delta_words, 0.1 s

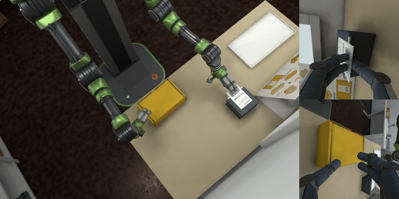R -211 1357 360, 35 61 71, 38 -78 49, 33, tips 0 -25 145, 12 25 146, -12 25 147. L 233 1437 505, 57 37 -73, -23 93 30, 0, tips 0 8 144, 12 -8 147, -12 -8 146. Base. Camera 2334, -13 94 31, 99 14 0

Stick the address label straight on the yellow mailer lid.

R right 0 open 1t500499500i500500500m500500500 L left 1 tipaway 0t500490495i500511495m500509496 B500500500
